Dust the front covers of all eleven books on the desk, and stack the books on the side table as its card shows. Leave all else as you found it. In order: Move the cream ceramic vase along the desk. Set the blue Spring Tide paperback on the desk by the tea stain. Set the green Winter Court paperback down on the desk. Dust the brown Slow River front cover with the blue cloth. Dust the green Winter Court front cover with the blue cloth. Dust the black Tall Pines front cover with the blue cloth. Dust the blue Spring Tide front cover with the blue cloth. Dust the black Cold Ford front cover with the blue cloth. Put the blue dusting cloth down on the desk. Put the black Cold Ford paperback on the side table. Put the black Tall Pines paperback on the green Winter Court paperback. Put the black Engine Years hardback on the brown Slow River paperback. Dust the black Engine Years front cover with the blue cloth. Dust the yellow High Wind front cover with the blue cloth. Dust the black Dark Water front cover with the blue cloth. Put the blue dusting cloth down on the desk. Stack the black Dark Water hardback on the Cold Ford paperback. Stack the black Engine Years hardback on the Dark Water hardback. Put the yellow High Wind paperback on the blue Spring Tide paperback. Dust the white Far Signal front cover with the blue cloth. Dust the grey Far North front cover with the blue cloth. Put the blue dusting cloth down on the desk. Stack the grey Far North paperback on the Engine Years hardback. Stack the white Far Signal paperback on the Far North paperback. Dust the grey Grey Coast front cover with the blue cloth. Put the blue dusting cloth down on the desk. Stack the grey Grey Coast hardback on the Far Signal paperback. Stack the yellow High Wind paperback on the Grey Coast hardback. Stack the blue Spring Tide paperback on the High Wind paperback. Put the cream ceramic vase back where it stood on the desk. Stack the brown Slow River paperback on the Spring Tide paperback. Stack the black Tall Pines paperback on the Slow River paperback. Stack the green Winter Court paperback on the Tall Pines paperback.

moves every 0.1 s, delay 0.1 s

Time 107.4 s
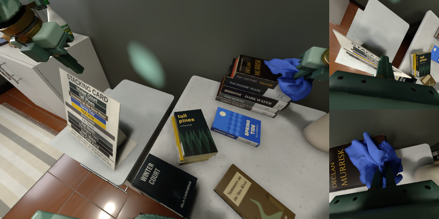C552 R620575342523586546590500456009e631532250 L441560335525593526596481478000e374532277 E509552

R452503515
R448503525
R448502525
R448502524
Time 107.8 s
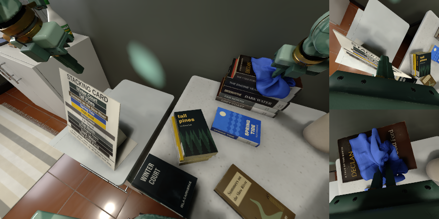C552 R601575348523587545589499455009e626531259 L441560335525594526596481478000e374532277 E509552

R448502524
R448502525
R461502528
R488501533
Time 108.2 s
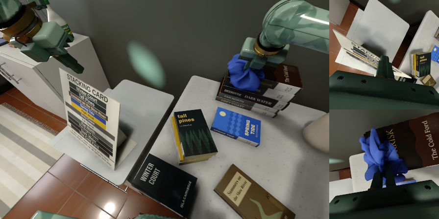C552 R579575358523587544590499455009e612529275 L441560335525594526596481478000e374532277 E509552

R510501537
R520501540
R521501540
R521501540502500499500
